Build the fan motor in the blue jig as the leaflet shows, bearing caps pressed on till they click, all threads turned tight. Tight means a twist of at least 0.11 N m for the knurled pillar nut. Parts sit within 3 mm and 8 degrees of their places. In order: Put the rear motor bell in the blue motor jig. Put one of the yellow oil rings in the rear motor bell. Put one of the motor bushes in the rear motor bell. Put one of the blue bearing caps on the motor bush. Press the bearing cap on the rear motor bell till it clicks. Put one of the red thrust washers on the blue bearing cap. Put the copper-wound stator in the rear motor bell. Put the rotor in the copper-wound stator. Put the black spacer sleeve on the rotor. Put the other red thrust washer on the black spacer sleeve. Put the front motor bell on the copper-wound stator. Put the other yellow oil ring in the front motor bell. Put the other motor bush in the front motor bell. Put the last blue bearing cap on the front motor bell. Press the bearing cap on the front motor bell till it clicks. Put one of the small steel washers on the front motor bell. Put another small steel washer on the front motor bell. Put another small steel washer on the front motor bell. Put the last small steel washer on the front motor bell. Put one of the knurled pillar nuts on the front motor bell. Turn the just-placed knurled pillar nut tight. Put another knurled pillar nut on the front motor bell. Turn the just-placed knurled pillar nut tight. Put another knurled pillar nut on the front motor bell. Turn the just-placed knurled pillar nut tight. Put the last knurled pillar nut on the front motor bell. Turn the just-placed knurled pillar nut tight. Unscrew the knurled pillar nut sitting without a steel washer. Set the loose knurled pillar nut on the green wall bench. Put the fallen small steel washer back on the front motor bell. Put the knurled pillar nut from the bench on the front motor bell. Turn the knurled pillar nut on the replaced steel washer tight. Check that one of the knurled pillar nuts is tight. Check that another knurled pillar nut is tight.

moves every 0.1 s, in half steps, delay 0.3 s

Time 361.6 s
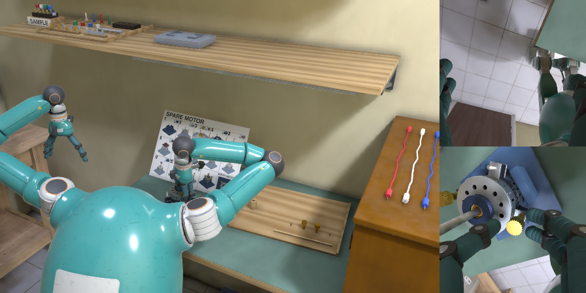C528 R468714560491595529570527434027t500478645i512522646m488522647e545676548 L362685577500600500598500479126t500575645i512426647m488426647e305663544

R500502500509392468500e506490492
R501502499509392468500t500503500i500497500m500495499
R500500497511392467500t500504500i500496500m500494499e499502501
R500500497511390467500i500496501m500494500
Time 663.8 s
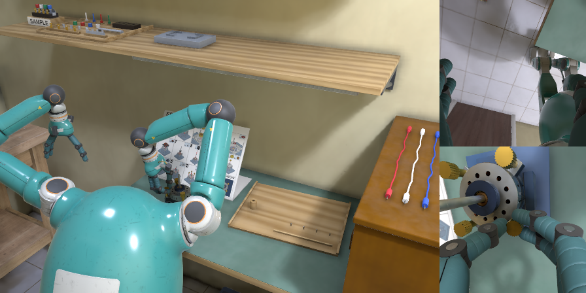C528 R453714567529595510431528433007t500487646i512507645m488514646e504631548 L362685577500600500598500479126t500575645i512426647m488426647e305662544

hold
R500500500500500500500
hold
Ri500497499
hold
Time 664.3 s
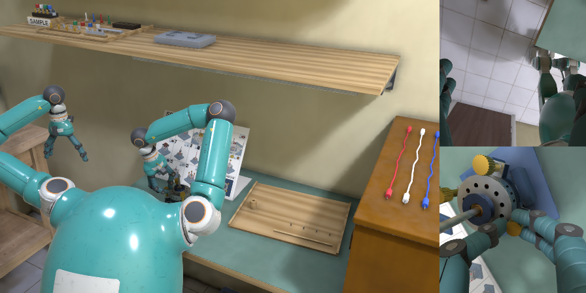C528 R453714567529595510426529439007t500486646i512507645m488514646e504631547 L362685577500600500598500479126t500575645i512426647m488426647e305662544

R497500500t500508496i500498499m500496499
R497498500t500502499i500499500m500499500e498504504
R494498500499488499500t500499500i500501500m500501500e506520516
R494498500486450493500t500498500i500503500m500503500e519552539
R496500501472412490500t500498500i500504500m500504500
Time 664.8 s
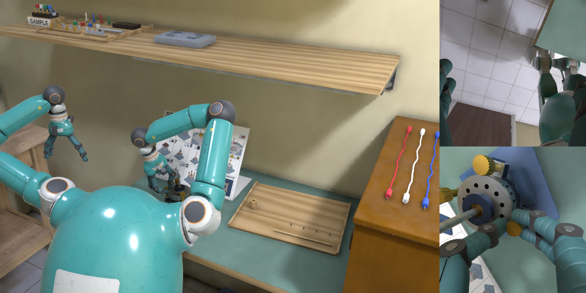C528 R453714567529595510427529438009t500485646i512507645m488514646e504631548 L362685577500600500598500479126t500575645i512426647m488426647e305662544

R497500503468396488500t500497499i500506500m500505500
R497500500467392487500t500494499i500512501m500506500
R497500500467394487500i500513501m500503500e502522514
R499502501467394487500t500497500i500508501
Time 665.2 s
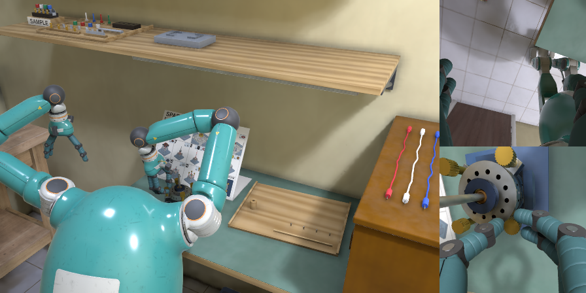C528 R452714567528595511481516403018t500481646i512513645m488519646e508641555 L362685578500600500598500479126t500575645i512426647m488426647e305662544

R499502501467392487500i500503500e502520511
R499502499467392487500
R499500499467392487500
R500500497467394487500
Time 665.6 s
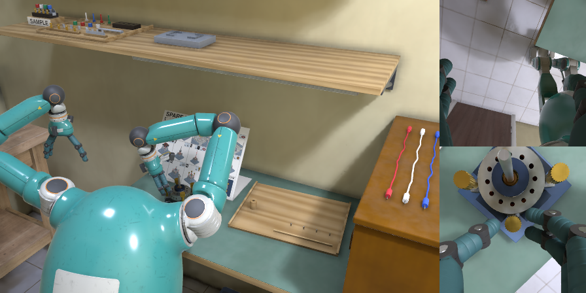C528 R452714567529595510549495413028t500477646i512522646m488521646e508646558 L362685577500600500598500479126t500575645i512426647m488426647e305662544

R499500499468394488500e502512506
R499502499468394488500e500494497
R500500497467392487500
R500500497467392487500e501510504
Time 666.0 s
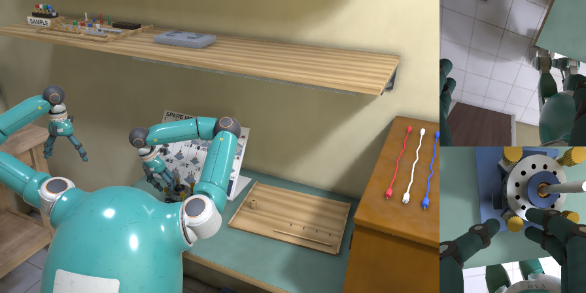C528 R452714567529595511595473488028t500477646i512522646m488521646e509651560 L362685578500600500598500479126t500575645i512426647m488426647e305662544

R501502499467394487500e502492496
R501500499467394487500t500505500i500496501m500496501e502492496
R500498497467394487500e501498499
R501500499467392487500t500505500i500495500m500496500e501498499
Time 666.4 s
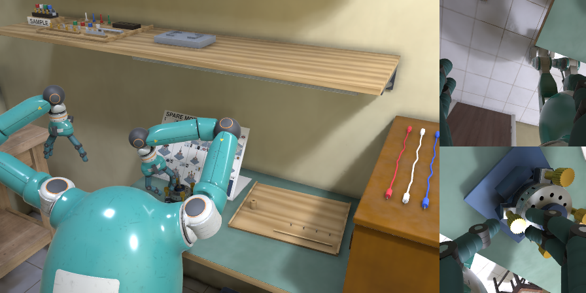C528 R452714566529595511570471566028t500477646i512522646m488521646e509651560 L362685578500600500598500479126t500575645i512426647m488426647e305662544

R503498500467392487500t500505500i500494500m500494500
R503500500465394488500t500505500i500494500m500494500e504500499
R503502500465394488500t500505500i500494500m500498500e501500499
R500498500471402488500t500505500i500499500m500501500e501498499
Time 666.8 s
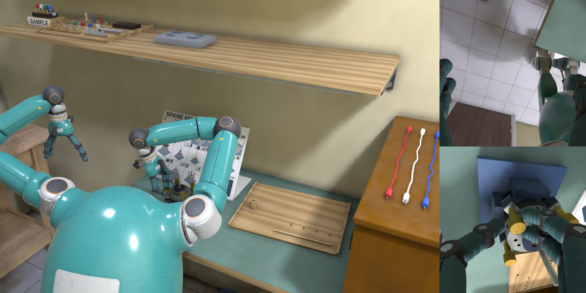C528 R452714566529595511507486599017t500483646i512517647m488517647e509651560 L362685577500600500598500479126t500575645i512426647m488426647e305662544

R500500500483442493500t500503500m500501499e499492496
R500500500496490498500t500504498i500495498m500494498
R500500500512544505500t500507496i500492497m500490497e496480490
R499500501525580510500t500510495i500490496m500487496
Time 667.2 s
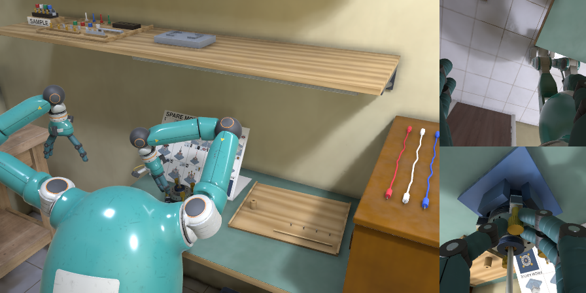C528 R453714566528595511445507583011t500487646i512514647m488516647e510650560 L362685577500600500598500479126t500575645i512426647m488426647e305662544

R497500500532596512500i500492497e494470484
R499500499532600512500i500494498m500489496
R500498500530600513500
R499498501530600513500m500488495
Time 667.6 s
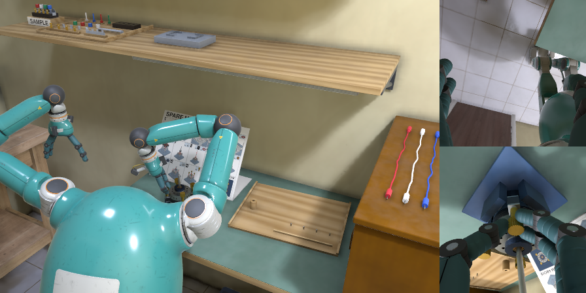C528 R452714566529595511500488599007t500488645i512510646m488515647e508645557 L362685577500600500598500479126t500575645i512426647m488426647e305662544

R500500500531598510500
R500500500531600510500
R501498501532600512500
R501498501532600512500e495484491
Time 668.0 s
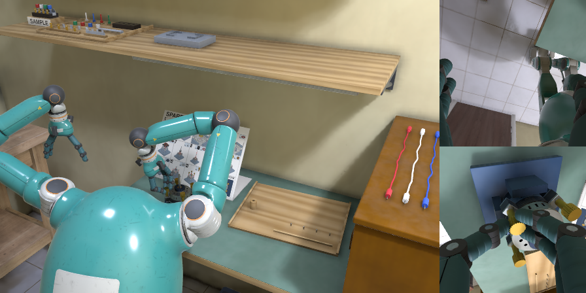C528 R452715566529595510568472568007t500489644i512511646m488515647e507641555 L362685577500600500598500479126t500575645i512426647m488426647e305663544

R500500500532598512500
R500500500532600512500e497494497
R500498500532600512500e501504501
R500498500526590514500
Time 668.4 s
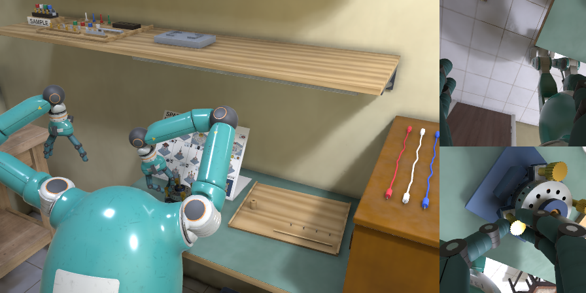C528 R452715567529595511596472497007t500489644i512511647m488514647e506637553 L362685578500600500598500479126t500575645i512426647m488426647e305662544

R501498499507556520500
R503498500490520528500
R503498500482502534500i500493497m500491497
R503496500483500532500
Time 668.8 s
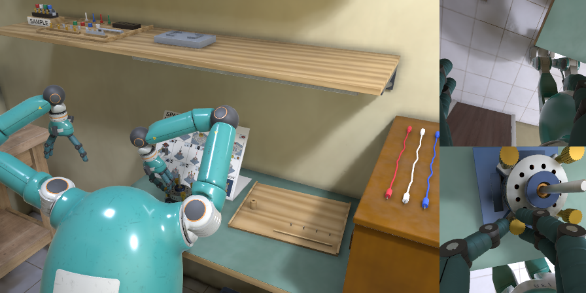C528 R452714567522597507583485446007t500488645i512511647m488513646e509638552 L362685577500600500598500479126t500575645i512426647m488426647e305662544

R500496500490500519500
hold
Rt500508497i500497499m500492498
Rt500509496i500496498m500491497
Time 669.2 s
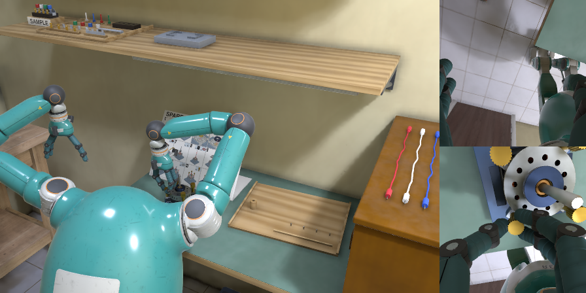C528 R453714567505600498584495446007t500488645i512510646m488513646e521644551 L362685578500600500598500479126t500575645i512426647m488426647e305662544

Rt500514493i500492496m500488495
R497502500499502501500t500523487i500484492m500480490
R496504501499514501500t500530482i500479489m500474487
R499504501501544501500t500529482i500479489
R499502501501570501500m500474487e498482489
R499502501501582501500
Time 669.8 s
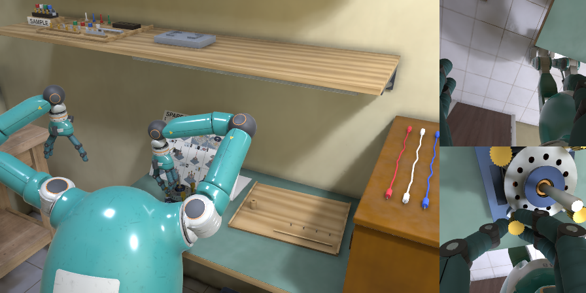C528 R452714567504600497583495444005t500489644i512509645m488513646e521644551 L362685577500600500598500479126t500575645i512426647m488426647e305662544

R499502501501584501500
R499502501501582501500e498480486
R499502501501582501500
R500502500501584501500e506494492
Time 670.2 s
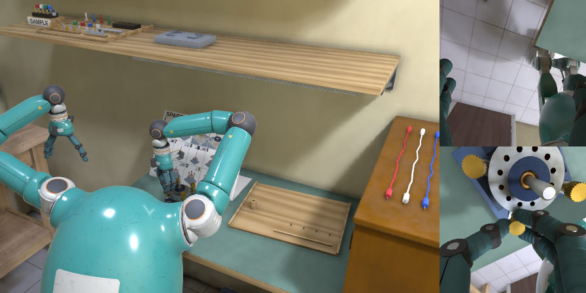C528 R453714568503600496545495411004t500490644i512509645m488513646e521640549 L362685577500600500598500479126t500575645i512426647m488426647e305662544

R500502500501586501500
R499502499501586501500e509500495
R499502499501576501500e510506499
R499502499501546501500i500481491
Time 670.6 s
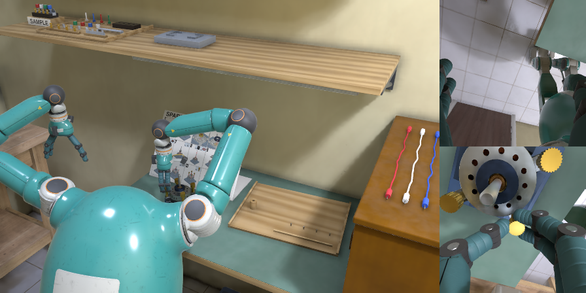C528 R453714568499600495477495403004t500490644i512509645m488513646e522637546 L362685577500600500598500479126t500575645i512426647m488426647e305662544

R496502498500518500500
R496502498500504500500m500473486
hold
hold
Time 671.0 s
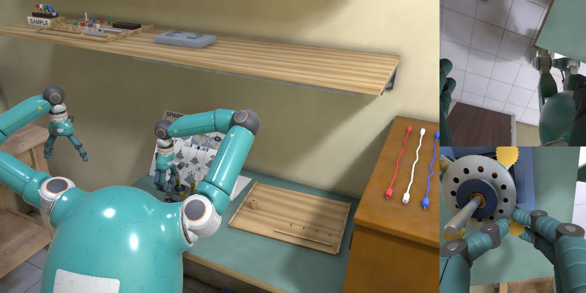C528 R454714568497600496445495417004t500489644i512507645m488513646e523638546 L362685577500600500598500479126t500575645i512426647m488426647e305662544

R496500498t500520489i500489495m500481492
R493498498t500505498i500497499m500495499
Rt500499500i500501500m500501500
R494498500501492501500t500499500i500503500m500502500
R494500500500454500500t500498499i500504500m500503499
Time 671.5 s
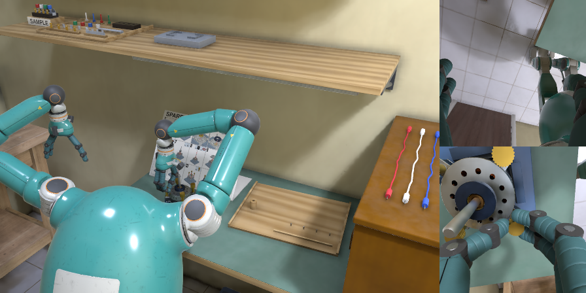C528 R453714567497600496444495417006t500487645i512507645m488513647e523638546 L362685577500600500598500479126t500575645i512426647m488426647e305662544

R493500501500414500500t500496499i500508500m500505499
R493500501499396499500t500493500i500513501m500506500
R496500501499392499500t500492500i500514501
R497500500499392499500t500495500i500508501e496522517
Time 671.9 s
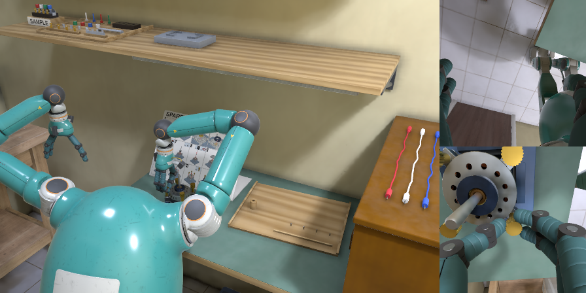C528 R453714567499600495483495402016t500483645i512513645m488517646e523641548 L362685577500600500598500479126t500575645i512426647m488426647e305662544

R499502499500392500500i500502501
R497500497500394500500t500500501m500501500
R497500497499400499500t500503500i500497500m500496500
R499500499499438499500t500504500i500495500
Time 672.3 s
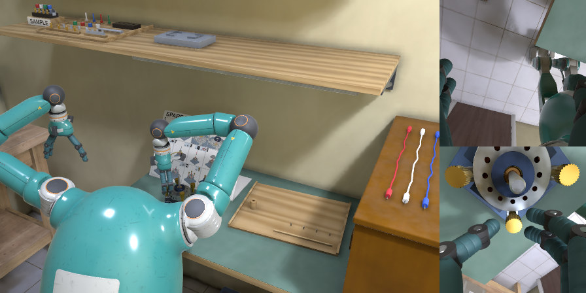C528 R452714567502600496559496419028t500477645i512523646m488521646e522646552 L362685577500600500598500479126t500575645i512426647m488426647e305663544

R500500500500478500500t500505500i500495500m500496500
R500500500t500504500i500495500m500495500
Rt500504500i500495500
Rt500504500i500495500m500495500
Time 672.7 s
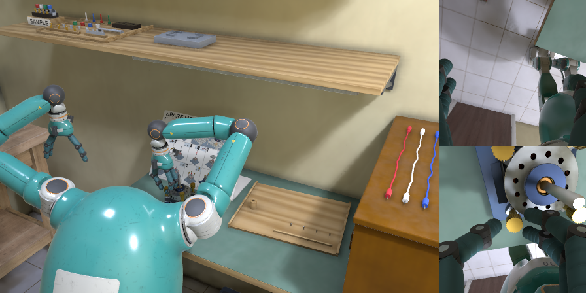C528 R452714567504600497585495447020t500481645i512518647m488517646e522650554 L362685577500600500598500479126t500575645i512426647m488426647e305663544

Rt500504500i500495500m500495500
Rt500504500i500500499m500495500
Rt500499500i500501499m500495500
Rt500499500m500495500
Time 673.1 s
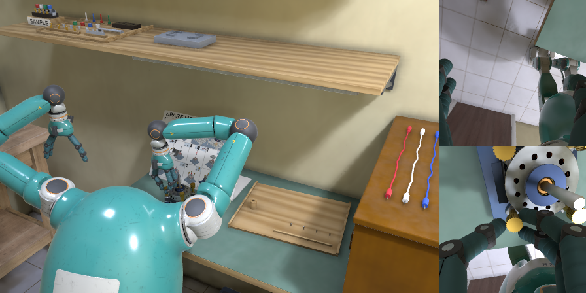C528 R452714567504600497585495447012t500485645i512514647m488512647e522650554 L362685577500600500598500479126t500575645i512426647m488426647e305663544

Rt500501500m500499500
Rt500511496i500492498m500493497
Rt500517493i500488496m500489494
Rt500517492i500487495m500488494
Rt500518491i500484494m500490495
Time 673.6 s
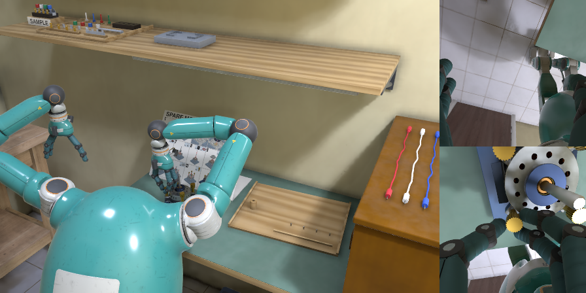C528 R452714567504600497584495447010t500485645i512515646m488508647e522650554 L362685577500600500598500479126t500575645i512426647m488426647e305663544

Rt500521489i500481492m500491496
Rt500523486i500478490
Rt500526484i500476488m500492496
Rt500528482i500473486m500491495
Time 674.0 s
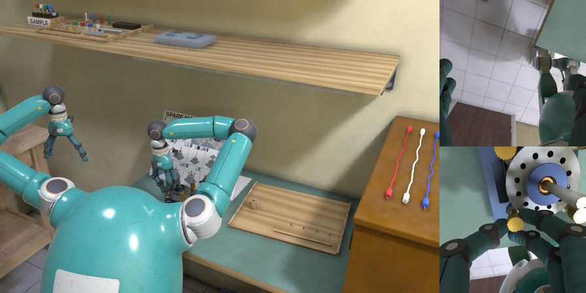C528 R452714567504600497584495447002t500489645i512514646m488500643e522650554 L362685577500600500598500479126t500575645i512426647m488426647e305663544

Rt500523487i500476489m500495498
Rt500519490i500479491m500500501
R499502501500504500500e497492497
R499504501500518500500i500478490
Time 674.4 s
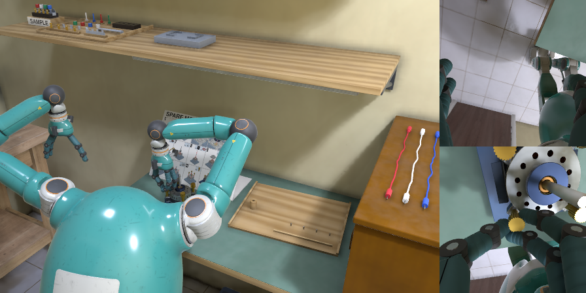C528 R452714567504600497584495447000t500490644i512515646m488498642e522650554 L362685577500600500598500479126t500575645i512426647m488426647e305663544

R501504501501546501500t500519489m500499499
R503504503501572501500t500522487i500475488m500496498
R503504503500582503500t500525484i500473486m500494496
R503504500499578501500t500527483i500472486m500491495e502482487
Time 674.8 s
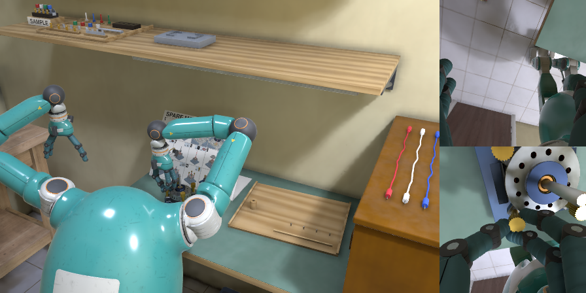C528 R452714567504600497579495438000t500490644i512515646m488499643e522648554 L362685577500600500598500479126t500575645i512426647m488426647e305662544

R501502499500558500500t500526483i500474487
R500500500500494500500
Rm500492496
Rt500526484i500471485
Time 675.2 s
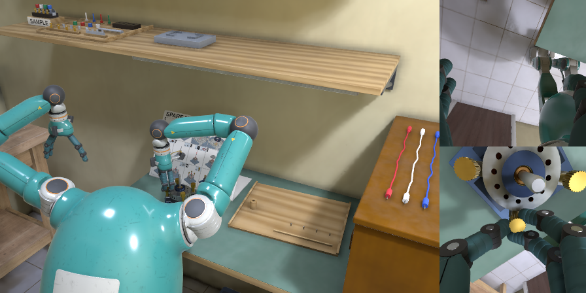C528 R452714568502600496535495406000t500491643i512514646m488500643e522645551 L362685577500600500598500479126t500575645i512426647m488426647e305662544

hold
hold
R502500496499514501500i500471484m500494497
R502500496499524501500
R503500497500528500500
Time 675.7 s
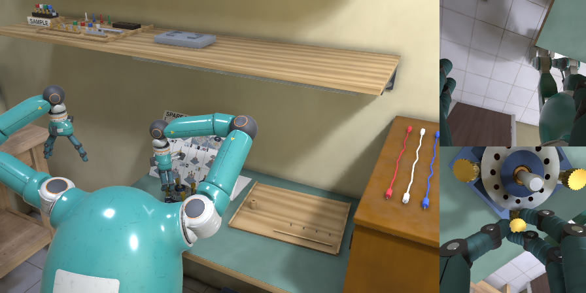C528 R452714568502600496542495409000t500491643i512515646m488499643e522646552 L362685577500600500598500479126t500575645i512426647m488426647e305662544

R503500497501524501500
R502500496501516501500i500473486m500494498
hold
hold
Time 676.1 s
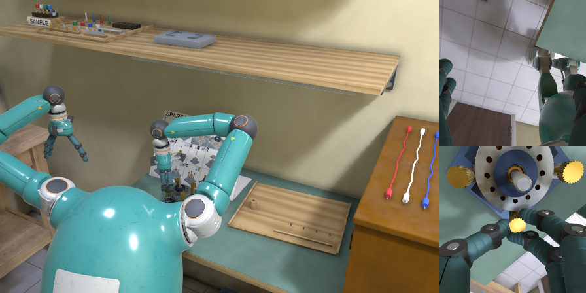C528 R452714568501600496526495404000t500491643i512514645m488500643e523645551 L362685578500600500598500479126t500575645i512426647m488426647e305662544

hold
R500502497499502501500
hold
R500500497499490501500
